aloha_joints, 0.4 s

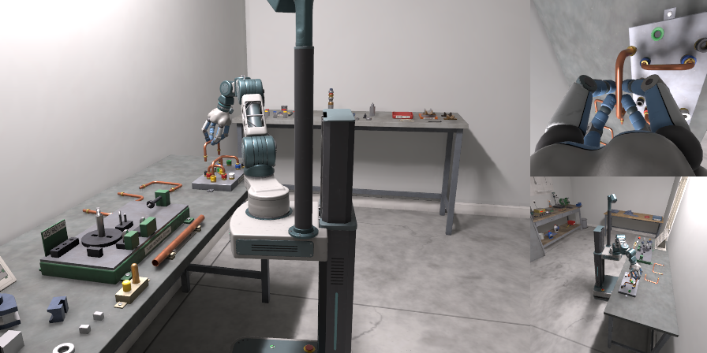R joints 72 2 35 66 -42 59 -152, 387 -603 174, 39 -11 -91, -43 86 -29, 17, tips 0 -17 157, 19 0 157, 0 19 157, -17 0 157. Torso joints 577. Base. Camera -96 1363 606, 12 -95 -29, -99 -11 -2
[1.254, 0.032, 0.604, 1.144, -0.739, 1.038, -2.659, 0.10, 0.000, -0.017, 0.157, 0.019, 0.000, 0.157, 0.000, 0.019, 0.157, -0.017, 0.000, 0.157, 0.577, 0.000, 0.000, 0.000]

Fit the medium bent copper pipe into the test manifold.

[1.338, 0.051, 0.714, 1.035, -0.936, 1.075, -2.711, 0.01, 0.000, -0.004, 0.151, -0.001, 0.000, 0.147, 0.000, 0.002, 0.148, 0.000, 0.000, 0.148, 0.577, 0.000, 0.000, 0.000]
